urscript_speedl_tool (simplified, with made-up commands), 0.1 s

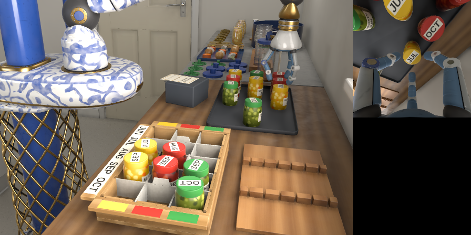R 337 316 1081, 0 100 1, 98 0 -19, 58, tips 0 -37 147, 32 18 147, -32 19 147. Base. Camera 427, 0 39 92, 100 0 0

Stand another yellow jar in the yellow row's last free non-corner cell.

speedl(in_tool([-0.008, 0.004, 0.093, 0.00, 0.00, 0.00]), a=5)
rq_move(151)
set_thumb([0.000, 0.000, 0.000])
set_index([0.000, 0.000, 0.000])
set_middle([0.000, 0.000, 0.000])
set_base([0.000, 0.000, 0.00])
